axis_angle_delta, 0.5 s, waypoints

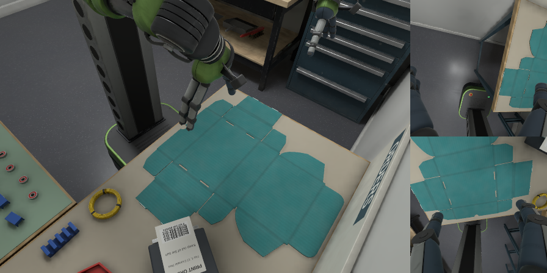R 581 -152 1029, 0 0 -100, 1 -100 0, 126, tips 0 -75 146, 12 74 147, -12 74 147. L 611 306 991, 25 -14 -96, 17 -97 19, 126, tips 0 103 127, 12 -102 129, -12 -102 129. Base. Camera 871 -464 1447, -43 45 -78, 70 71 2

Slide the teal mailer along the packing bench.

right position: 0.0 -0.2 0.0; rotation: 1.00 0.07 -0.06 0.1
left position: 0.0 -0.2 0.1; rotation: 0.98 -0.22 -0.03 0.1; thumb: 0.0 0.0 0.0; index: 0.0 0.0 0.0; middle: 0.0 0.0 0.0
base: 0.6 3.5 -2.4
